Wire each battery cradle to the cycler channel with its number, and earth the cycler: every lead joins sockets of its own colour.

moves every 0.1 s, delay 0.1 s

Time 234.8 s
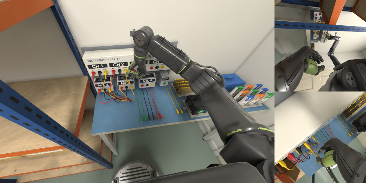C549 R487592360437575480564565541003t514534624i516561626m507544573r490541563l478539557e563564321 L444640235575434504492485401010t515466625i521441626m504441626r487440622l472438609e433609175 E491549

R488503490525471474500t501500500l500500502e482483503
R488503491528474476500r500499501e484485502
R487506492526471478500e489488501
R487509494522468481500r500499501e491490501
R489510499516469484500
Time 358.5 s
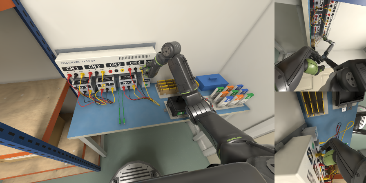C548 R507594381425534557521594472000t506542622i515561627m507545563r490543556l478542551e565597307 L444640236575434504492485401010t515466625i521441626m504441626r487440622l472438609e433609175 E491549

R499499498
R501499495
R506498488
R510498482500498500500
R509502476501488497500
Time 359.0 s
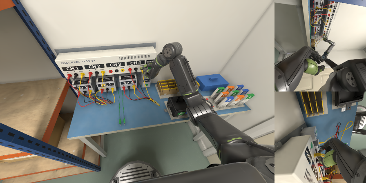C549 R508594378425534557521594472001t506538622i515564626m507545563r490543556l478542551e567598306 L444640235575434504492485401010t515466625i521441626m504441626r487440622l472438609e433609175 E491549

R505508473503476494500t503498501i500498500m500499503r500498502l500499502
R499511475506465492500t505497502r500499504l500499503
R495512479509458490500t506496502i500497500m500499507r500497504l501498506e521488502
R493512481513457490500t505497502m500500505r500499506l500499504e523484504
R491514479515457491500r500500504l500500502
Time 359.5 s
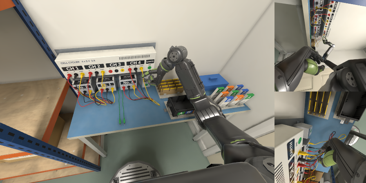C549 R508597365412539527537592491002t510536623i515563626m507544566r490542559l478541553e575598303 L444640235575434504492485401010t515466625i521441626m504441626r487440622l472438609e433609175 E491549

R488515477518457493500t502499500m500500502r500500504l500500502
R486516477521458495500m499500502
R484518477522459497500r500500502
R483519476523459499500m500500502r500500502l501500502
R483519476525460501500m500500502
